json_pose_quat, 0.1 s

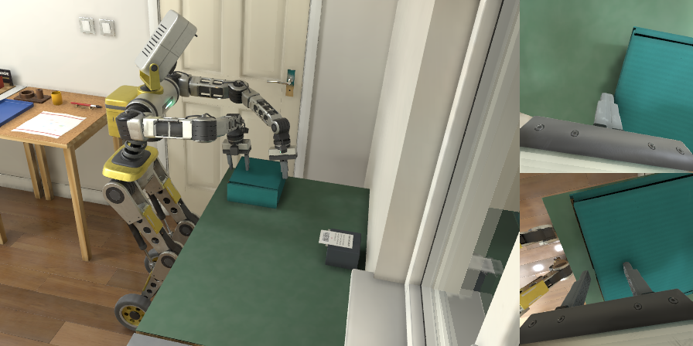R 409 10 99, 14 0 -99, 99 -2 14, 60. L 606 7 91, 20 -21 -96, -98 -1 -20, 0. Base. Camera 793 -1731 1124, -14 85 -51, 98 19 5
{"right": {"position": [0.409, 0.010, 0.099], "rotation": [0.050, 0.713, 0.698, 0.051], "gripper": 0.060}, "left": {"position": [0.606, 0.007, 0.091], "rotation": [0.005, 0.696, -0.703, 0.147], "gripper": 0.000}, "base": [0.000, 0.000, 0.000]}

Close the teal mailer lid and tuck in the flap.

{"right": {"position": [0.409, 0.010, 0.096], "rotation": [0.049, 0.713, 0.698, 0.050]}}
